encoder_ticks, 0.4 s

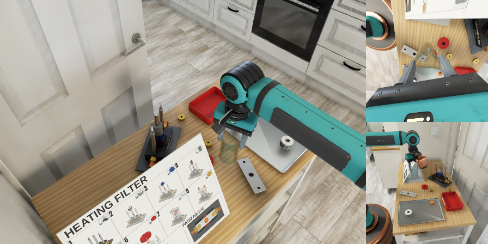R joints -15 -6 96 0 90 70, 570 139 201, 0 0 -100, 81 58 0, 57. Camera 154 507 893, 59 -30 -75, -45 -89 0
1873,1974,3140,2046,3077,2842,57

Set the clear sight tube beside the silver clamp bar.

1841,1901,3306,2046,2984,2938,44
